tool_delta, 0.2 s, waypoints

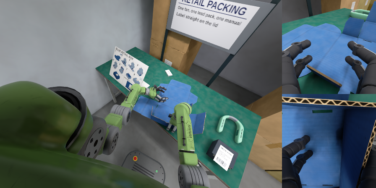R 239 779 275, 1 100 3, -46 3 -89, 76, tips 18 -46 147, 18 46 146, -18 46 146, -18 -45 146. L 202 718 507, 95 31 2, 2 1 -100, 74, tips 18 45 147, 18 -45 147, -18 -45 147, -18 45 147. Base. Camera 795, 0 81 58, 100 0 0

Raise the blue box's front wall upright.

R498503514497501500498t501500500i500498501m500500500r500492502 L493498504500499500501t500500500i500499500m500500500r500500500 B500500500
